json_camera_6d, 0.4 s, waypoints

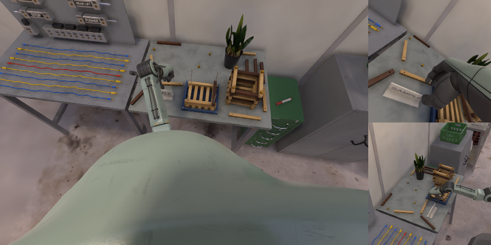R -109 -220 943, 7 44 90, 34 -85 40, 36, tips 20 29 149, 31 83 150, 8 84 150, -14 49 80. Base. Camera 878, 0 -44 -90
{"arm": {"position": [-0.109, -0.220, 0.943], "rotation": [-0.939, -0.275, 0.205, 0.336, -0.854, 0.396], "gripper": 0.036, "thumb": [0.020, 0.029, 0.149], "index": [0.031, 0.083, 0.150], "middle": [0.008, 0.084, 0.150], "ring": [-0.014, 0.049, 0.080]}, "base": [0.000, 0.000, 0.000]}

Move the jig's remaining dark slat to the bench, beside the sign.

{"arm": {"position": [-0.019, -0.228, 0.926], "rotation": [-0.715, -0.597, 0.364, 0.697, -0.648, 0.307], "gripper": 0.036, "thumb": [0.019, 0.028, 0.148], "index": [0.031, 0.084, 0.150], "middle": [0.008, 0.083, 0.149], "ring": [-0.014, 0.048, 0.080]}, "base": [0.000, 0.000, 0.000]}
